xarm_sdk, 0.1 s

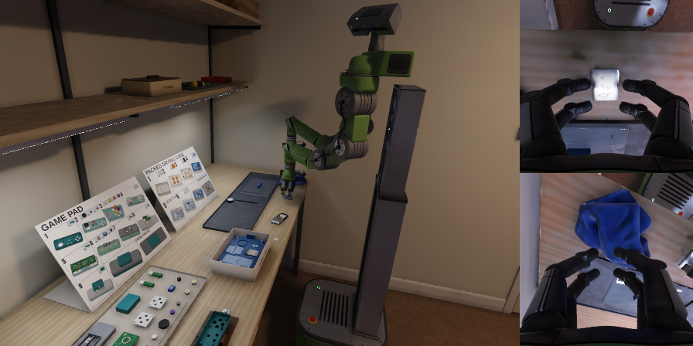R 421 -387 114, 0 0 -100, -40 91 0, 21, tips 18 -18 147, 18 18 147, -18 18 147, -18 -18 147. L 372 -137 26, 0 0 -100, -1 100 0, 40, tips 18 28 130, 18 -28 130, -18 -28 130, -18 27 130. Base. Camera 82 1399 730, 27 -90 -35, -95 -30 3
right.set_servo_cartesian([420.6, -387.0, 113.9, -179.9, -0.1, -156.2])
right.set_gripper_position(139)
right.move_thumb(18.0, -18.3, 146.7)
right.move_index(18.4, 18.3, 146.8)
right.move_middle(-18.4, 18.4, 146.8)
right.move_ring(-18.4, -18.5, 146.8)
left.set_servo_cartesian([372.5, -137.2, 25.7, 179.9, 0.1, -179.2])
left.set_gripper_position(269)
left.move_thumb(18.4, 28.0, 130.0)
left.move_index(18.4, -27.9, 130.2)
left.move_middle(-18.4, -27.9, 130.3)
left.move_ring(-18.4, 27.3, 130.0)
base.move(0.0, 0.0, 0.0)

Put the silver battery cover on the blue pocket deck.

right.set_servo_cartesian([420.6, -386.8, 114.0, -179.9, -0.2, -156.2])
right.set_gripper_position(144)
right.move_thumb(18.0, -18.4, 146.6)
right.move_index(18.4, 18.6, 146.9)
right.move_middle(-18.4, 18.7, 146.9)
right.move_ring(-18.4, -18.0, 146.3)
left.set_servo_cartesian([371.9, -137.8, 17.0, 179.9, 0.0, -178.2])
left.set_gripper_position(301)
left.move_thumb(18.4, 32.0, 131.0)
left.move_index(18.4, -31.9, 131.2)
left.move_middle(-18.4, -31.9, 131.3)
left.move_ring(-18.4, 32.3, 131.1)
